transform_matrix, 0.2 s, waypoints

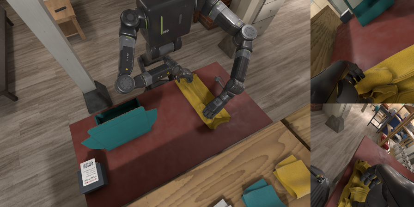R 235 17 33, -1 -2 -100, 7 100 -2, 49, tips 15 15 124, 21 80 125, 4 77 125, -13 74 122, -28 77 110. L 521 29 41, 0 2 -100, -14 99 2, 48, tips 15 -14 124, 21 -77 125, 4 -77 125, -13 -77 122, -28 -79 109. Base. Camera 774 -422 932, -45 18 -88, 44 90 -5
right matrix: -0.997 0.071 -0.006 0.235 0.071 0.997 -0.016 0.017 0.005 -0.017 -1.000 0.033; gripper: 0.049; thumb: 0.015 0.015 0.124; index: 0.021 0.080 0.125; middle: 0.004 0.077 0.125; ring: -0.013 0.074 0.122; little: -0.028 0.077 0.110
left matrix: -0.990 -0.138 -0.002 0.521 -0.138 0.990 0.019 0.029 0.000 0.019 -1.000 0.041; gripper: 0.048; thumb: 0.015 -0.014 0.124; index: 0.021 -0.077 0.125; middle: 0.004 -0.077 0.125; ring: -0.013 -0.077 0.122; little: -0.028 -0.079 0.109
base: 0.000 0.000 0.000

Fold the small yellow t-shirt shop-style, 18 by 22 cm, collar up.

right matrix: -0.997 0.071 -0.006 0.235 0.071 0.997 -0.015 0.022 0.005 -0.016 -1.000 0.033; gripper: 0.047; index: 0.021 0.078 0.125; middle: 0.004 0.078 0.125; ring: -0.012 0.079 0.121; little: -0.028 0.080 0.109
left matrix: -0.990 -0.139 -0.003 0.522 -0.139 0.990 0.021 0.034 0.000 0.021 -1.000 0.041; thumb: 0.015 -0.015 0.124; index: 0.021 -0.078 0.125; middle: 0.004 -0.078 0.125; ring: -0.013 -0.078 0.122; little: -0.028 -0.080 0.109
